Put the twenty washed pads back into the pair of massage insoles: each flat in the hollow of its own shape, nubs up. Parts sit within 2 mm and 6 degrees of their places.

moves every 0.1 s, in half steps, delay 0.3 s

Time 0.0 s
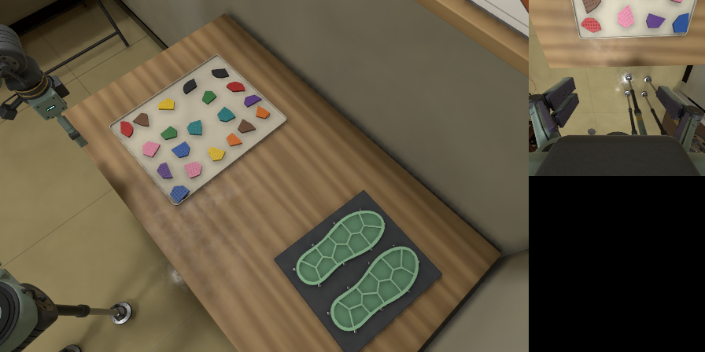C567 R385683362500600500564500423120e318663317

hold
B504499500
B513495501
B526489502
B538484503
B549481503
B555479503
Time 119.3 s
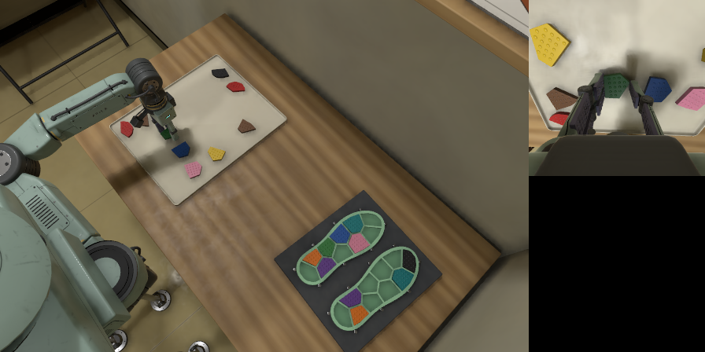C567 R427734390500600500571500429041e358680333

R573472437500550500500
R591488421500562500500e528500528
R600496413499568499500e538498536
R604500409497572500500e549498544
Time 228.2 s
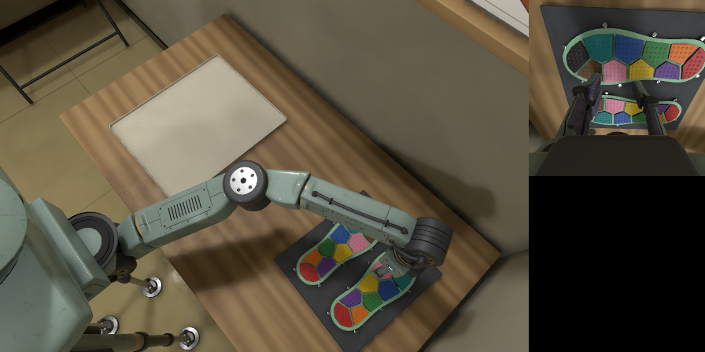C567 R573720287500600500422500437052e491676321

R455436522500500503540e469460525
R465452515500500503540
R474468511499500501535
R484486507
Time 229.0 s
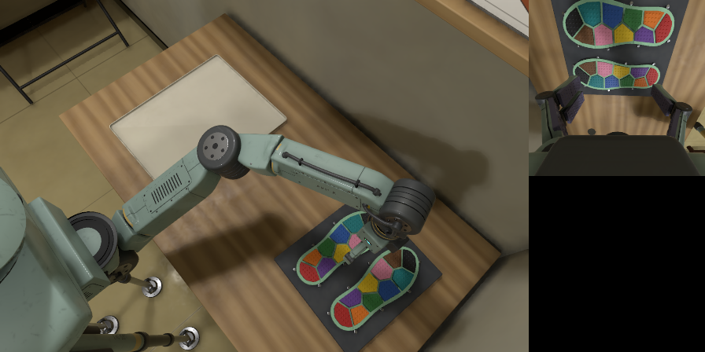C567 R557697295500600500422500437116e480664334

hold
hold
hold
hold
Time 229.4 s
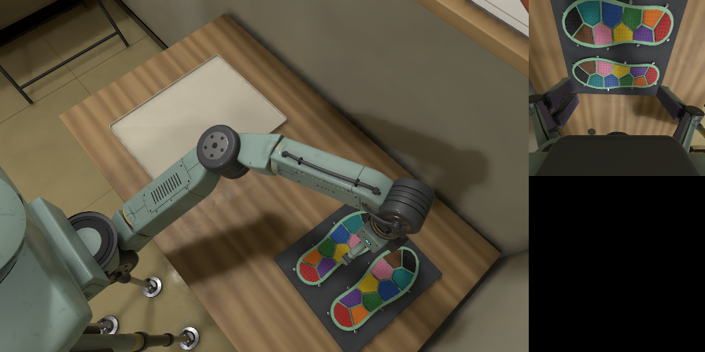C567 R557697295500600500422500437120e480664334

hold
hold
hold
hold
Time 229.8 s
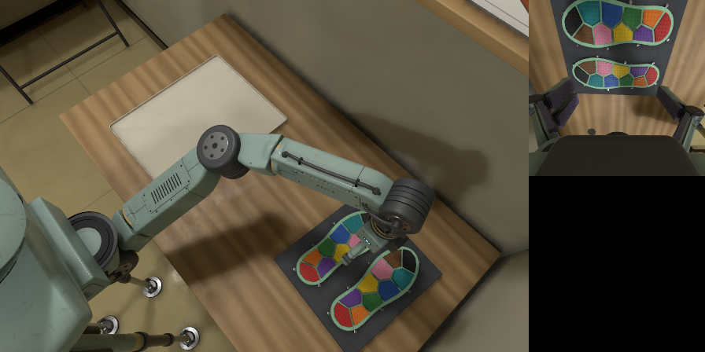C567 R557697295500600500422500437120e480664334

hold
hold
hold
hold
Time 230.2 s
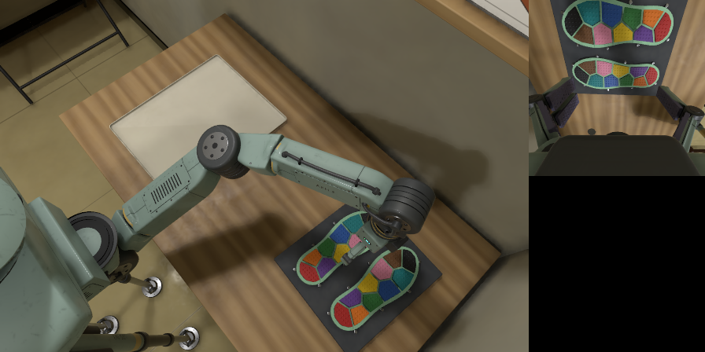C567 R557697295500600500422500437120e480664334

done
